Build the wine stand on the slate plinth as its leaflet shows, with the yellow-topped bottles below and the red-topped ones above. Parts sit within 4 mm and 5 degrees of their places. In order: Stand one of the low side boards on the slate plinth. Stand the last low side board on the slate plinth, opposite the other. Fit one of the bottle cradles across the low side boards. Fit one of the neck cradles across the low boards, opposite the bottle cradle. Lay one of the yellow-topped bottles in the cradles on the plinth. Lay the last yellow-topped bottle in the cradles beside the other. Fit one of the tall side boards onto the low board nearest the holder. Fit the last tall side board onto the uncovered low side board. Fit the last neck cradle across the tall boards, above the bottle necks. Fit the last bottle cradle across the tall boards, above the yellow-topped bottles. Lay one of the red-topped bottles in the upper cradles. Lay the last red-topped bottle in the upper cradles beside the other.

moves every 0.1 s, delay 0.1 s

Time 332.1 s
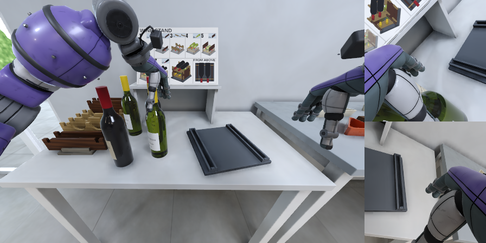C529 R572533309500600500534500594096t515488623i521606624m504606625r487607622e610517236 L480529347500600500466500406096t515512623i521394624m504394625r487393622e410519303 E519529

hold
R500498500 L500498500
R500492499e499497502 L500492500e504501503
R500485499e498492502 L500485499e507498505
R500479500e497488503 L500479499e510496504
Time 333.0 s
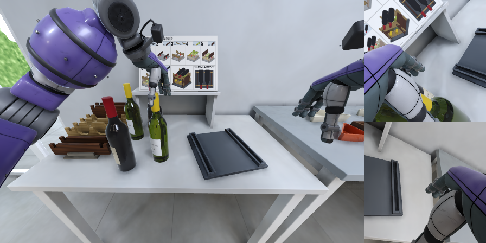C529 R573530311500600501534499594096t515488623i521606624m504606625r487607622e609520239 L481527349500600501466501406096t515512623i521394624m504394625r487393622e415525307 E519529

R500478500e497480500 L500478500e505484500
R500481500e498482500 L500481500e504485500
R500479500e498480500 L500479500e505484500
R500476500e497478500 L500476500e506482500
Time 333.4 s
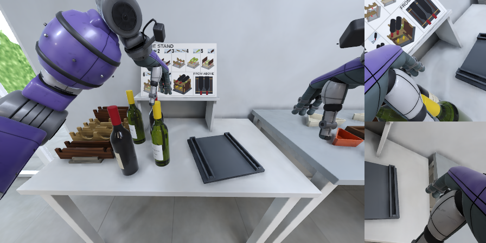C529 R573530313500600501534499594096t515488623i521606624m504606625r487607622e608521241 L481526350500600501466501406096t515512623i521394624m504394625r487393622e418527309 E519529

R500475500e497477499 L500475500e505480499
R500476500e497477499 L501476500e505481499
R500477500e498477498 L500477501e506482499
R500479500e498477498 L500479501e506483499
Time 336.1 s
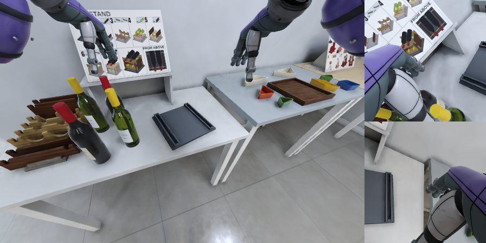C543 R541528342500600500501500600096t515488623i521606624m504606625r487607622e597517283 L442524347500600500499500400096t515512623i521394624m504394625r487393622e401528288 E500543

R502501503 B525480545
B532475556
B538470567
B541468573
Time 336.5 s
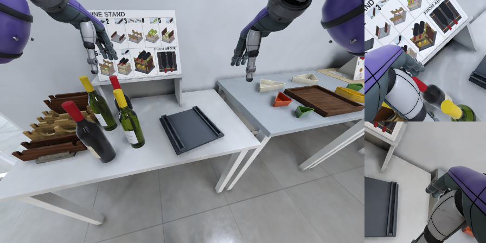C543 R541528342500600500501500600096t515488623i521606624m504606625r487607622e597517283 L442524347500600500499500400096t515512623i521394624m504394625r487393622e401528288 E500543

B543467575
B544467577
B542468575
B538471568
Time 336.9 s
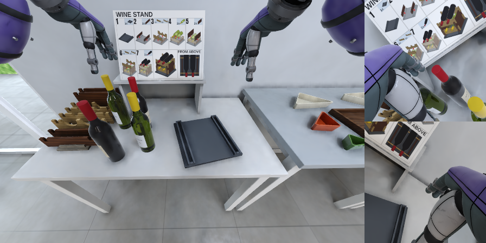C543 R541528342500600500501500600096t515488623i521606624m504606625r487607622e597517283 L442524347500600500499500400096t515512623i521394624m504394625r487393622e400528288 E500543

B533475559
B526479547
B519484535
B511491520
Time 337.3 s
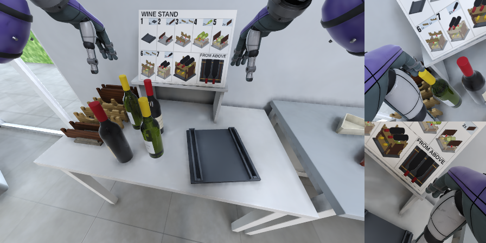C543 R541528342500600500501500600096t515488623i521606624m504606625r487607622e596517282 L442524347500600500499500400096t515512623i521394624m504394625r487393622e400528287 E500543

hold
hold
hold
hold
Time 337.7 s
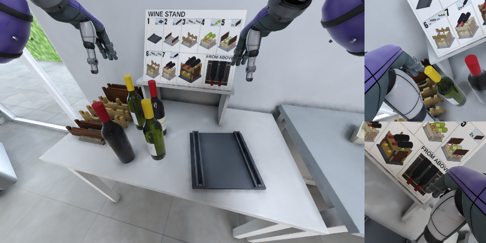C543 R541528342500600500501500600096t515488623i521606624m504606625r487607622e597517283 L442524347500600500499500400096t515512623i521394624m504394625r487393622e400528288 E500543

hold
hold
hold
hold
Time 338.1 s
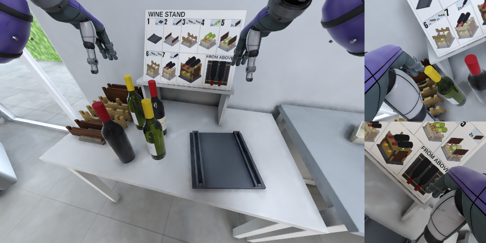C543 R541528342500600500501500600096t515488623i521606624m504606625r487607622e597517283 L442524347500600500499500400096t515512623i521394624m504394625r487393622e400528288 E500543

hold
R509500495501501500500 L492508501t500499500i500501500m500502500r500502500e491502492
R520499489502502499500 L482518503500501500500t500493501i500507501m500507500r500507500e482504484
R533498482504506499500 L471530504500502500500t500488501i500512501m500512500r500512500e475512476
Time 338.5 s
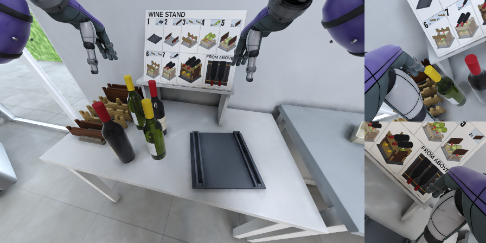C543 R542528341500600500502500600096t515488623i521606624m504606625r487607622e598518282 L441526347500600500499500400096t515512623i521395624m504394625r488394622e399528287 E500543

R541498476506510498500 L464537505500503500500t500485501i500514501m500512500r500512500
R546497474508513498500 L460541505500504500500t500487500i500512500m500512500r500512500
R546498473508513497500 L460542505500504500500t500488500i500511500m500512500r500512500
R548498473508514497500 L459543506500504500500t500487500i500511500m500512500r500512500
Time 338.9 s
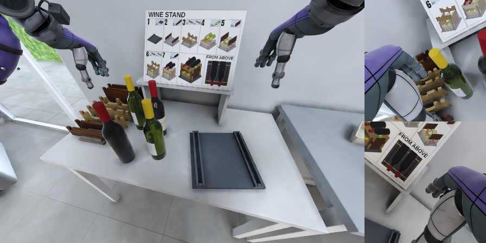C543 R558527333503600509514491599096t515488623i521606624m504606625r487607622e609519270 L428540349500600500494500400070t515496624i521411626m504409625r488409622e389535277 E500543

R547498474508514497500 L461542506500504500500t500488500i500512500m500512500r500512500
R547498474508514497500 L461542505500503500500t500490500i500511500m500512500r500511500
R546498474508513497500 L462543505501503500500t500497500i500503500m500502500r500506500
R545498474508513497500 L462543505501504500500t501485497i500509498m500504499r500504500
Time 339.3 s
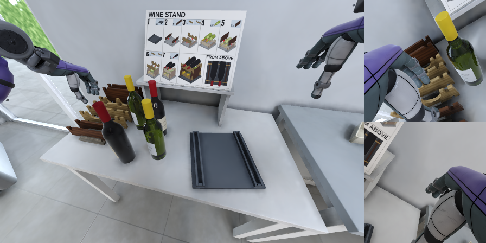C543 R575526323509598519530480593096t515488623i521606624m504606625r487607622e619521250 L413555352500600499489499401044t515482624i521424626m504423625r488422622e382541266 E500543

R546499473508513497500 L462545505500504500500t500498500i500502500m500503500
R546499473508513497500 L463544504500504500500t500495499i500505499m500504499
R544499474508512498500 L464546504500504501500t499505501i500498500m500501500
R534499480505508498500e499502458 L466546504501504501500i500498500
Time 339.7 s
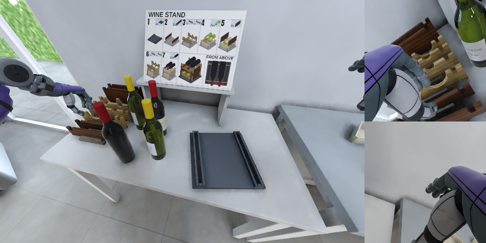C543 R597526311518594529548466581096t515488623i521606624m504606625r487607622e623522227 L395576354501600499483500401029t515474624i521431625m504429625r488428622e380545259 E500543

R524499486502504499500e498503471 L469546504500503500500i500497501
R513500493e498502485 L478540504500502500500
Re499500494 L488530502
R501500500 L497516500500501501500
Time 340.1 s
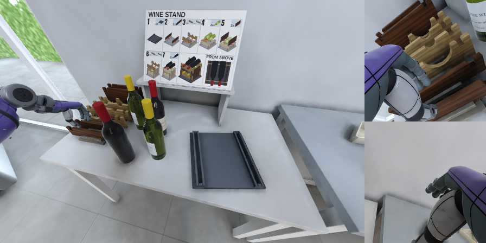C543 R608525304522592532553461575096t515488623i521606624m504606625r487607622e622523213 L383594356501600500479500402033t515477624i521429625m504429625r488428622e382550259 E500543

L499505500
hold
hold
hold
L500506500501500500500t500497500i500503500m500502500r500503500
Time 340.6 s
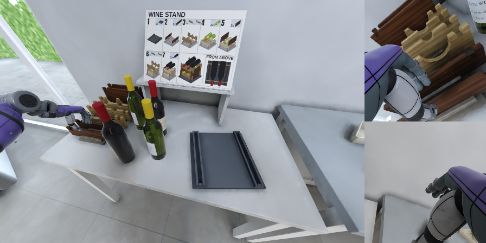C543 R608525304522592532553461576096t515488623i521606624m504606625r487607622e622523213 L382598356500600500478500403034t515477624i521429626m504429625r488428622e382551260 E500543

L501513499t500495500i500506500m500504500r500505500
L501518499501500499500i500506500r500505500
L500519500t500496500i500506500m500504500r500505500
L500518501t500496500i500506500m500504500r500505500
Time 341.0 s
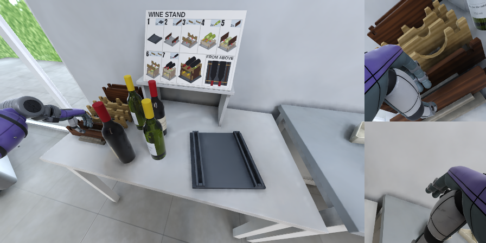C543 R608525304522592532553461576096t515488623i521606624m504606625r487607622e622523213 L382603356500600501478501403024t515473624i521435626m504433625r488433622e383553259 E500543

L500516500t500496500i500506499m500504500r500505500
L500510500t500496500i500506499m500504500r500505500
Lt500496500i500505500m500504500r500505500
L500502500t500496500m500504500r500505500
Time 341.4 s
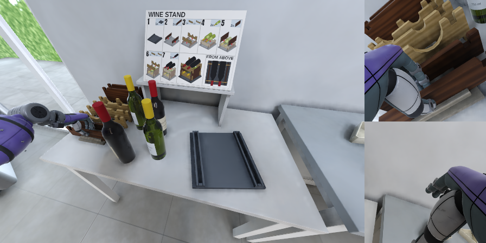C543 R608525304522592532553461576096t515488623i521606624m504606625r487607622e622523213 L382609356501600501478501403013t515468624i521442625m504438625r488440622e384556259 E500543

Lt500498500i500499500m500504500r500505500
Lt500501500m500504501r500505500
Lm500504501r500500499
Lm500505500
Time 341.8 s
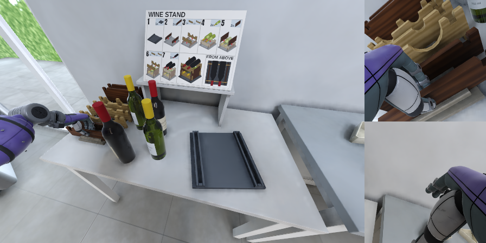C543 R608525304522592532553461576096t515488623i521606624m504606625r487607622e622523213 L382609356501600501478501403011t515468625i521441625m504442626r487444622e384556259 E500543

Lt500498499m500501499r500501499
Lt501491498i500504499m500502498r500501500
Lt501484496i500507498m500504498
Lt501482494i499509497m500506497r500502499
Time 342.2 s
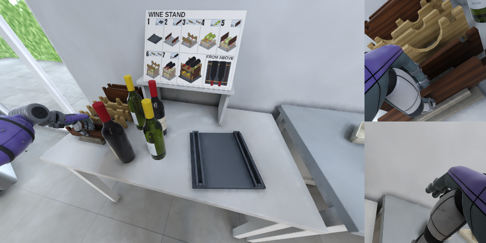C543 R608525304522592532553461576096t515488623i521606624m504606625r487607622e622523213 L382609356500600501478501403008t515467624i521443625m504443626r487443622e384556259 E500543

Lm500507497r501503499
Li499509497
L500499500m501508497
L500490500
L500479500
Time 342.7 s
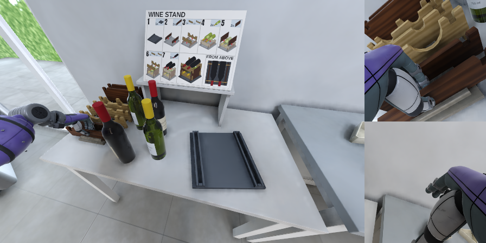C543 R608525304522592532553461576096t515488623i521606624m504606625r487607622e622523213 L382609356501600501478501403007t515465624i520443625m504443626r488443622e384556259 E500543

L501464500
L503453499499499500500
L508445498498498499500
L512445496497497498500
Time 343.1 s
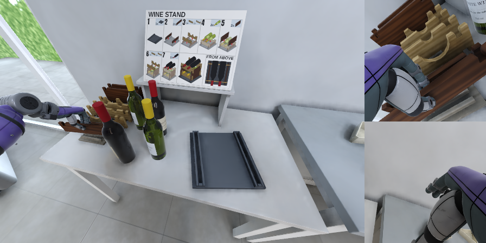C543 R608525304522592532553461576096t515488623i521606624m504606625r487607622e622523213 L383596356500600501478501402007t516465624i520443625m504444626r488445621e382551259 E500543

L517447494497497497500
L520448493496497497500
L523448492495496497500
L526450491495495496500
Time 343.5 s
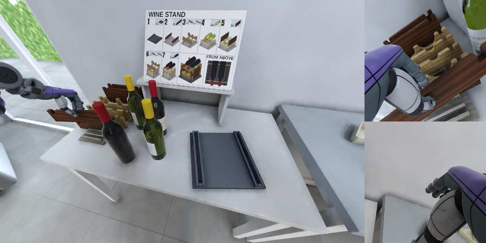C543 R608525304522592532553461576096t515488623i521606624m504606625r487607622e622523213 L389574353504600496482497402007t516465624i520443625m504444626r488445621e380544260 E500543

L529452490495495496500
L531455489495495497500
L534456488495495497500
L535459486495495497500
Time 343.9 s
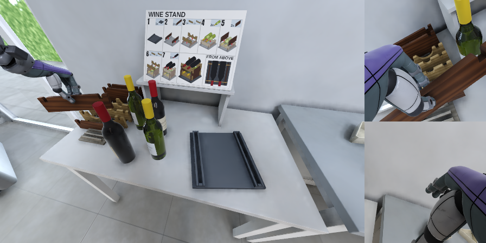C543 R608525304522592531553461576096t515488623i521606624m504606625r487607622e622523213 L399556349508599491488492401007t516465624i520443625m504444626r488445621e382539265 E500543

L538460485496495496500
L539462484497495497500
L542466483498495497500
L545470481498495497500
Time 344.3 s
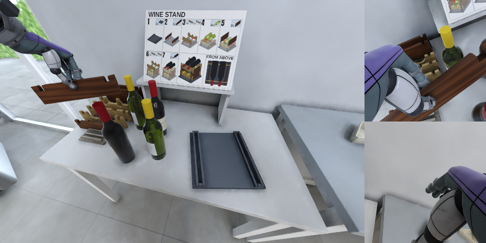C543 R608525304522592531553461576096t515488623i521606624m504606625r487607622e622523213 L416538342514598485496486401007t516465624i520443625m504444626r488445621e386534272 E500543

L547477479499495498500t499484495m500506497
L549483478500494498500
L550491477500493498500
L551498477500493498500
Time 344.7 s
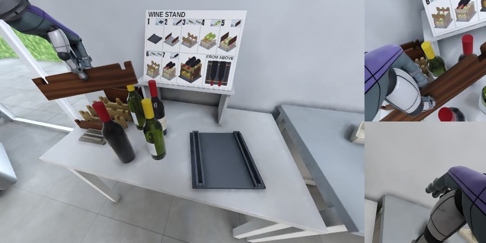C543 R608525304522592531553461576096t515488623i521606624m504606625r487607622e622523213 L435528333518597486504485401007t516465624i520443625m504444626r488445621e391531279 E500543

L551506477501492499500
L551512478501491499500
L548518480500490499500
L547522481499490499500
